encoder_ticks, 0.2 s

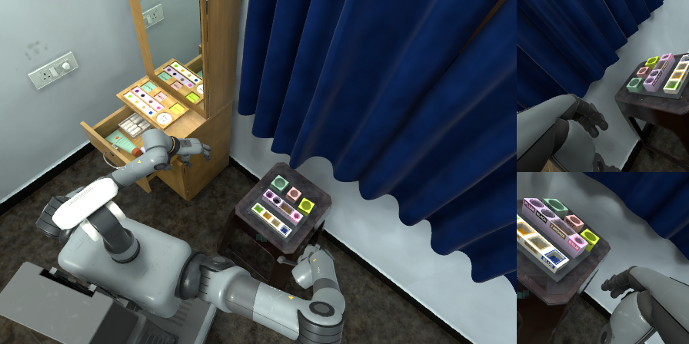R joints 38 127 -84 125 -139 12 -105, 337 -470 131, 0 0 -100, 97 -25 -1, 96, tips 17 -13 122, 29 106 123, 6 107 125, -18 107 121. L joints 19 29 -27 129 36 -77 8, 515 48 243, 13 -13 -98, -70 69 -18, 54, tips 17 -11 124, 27 -82 125, 6 -82 125, -13 -40 67. Torso joints 413. Base. Camera -97 -301 1365, 51 9 -86, 35 -93 11
2478,3492,1097,3468,465,2187,848,96,17,-13,122,29,106,123,6,107,125,-18,107,121,2261,2382,1742,3515,2460,1170,2139,54,17,-11,124,27,-82,125,6,-82,125,-13,-40,67,413,0,0,2048

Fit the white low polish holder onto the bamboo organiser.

2476,3493,1099,3467,467,2185,847,96,17,-13,122,29,106,124,6,107,125,-18,107,121,2261,2381,1742,3515,2459,1170,2139,54,17,-12,124,27,-82,125,6,-82,125,-13,-41,67,413,23,-1,1971
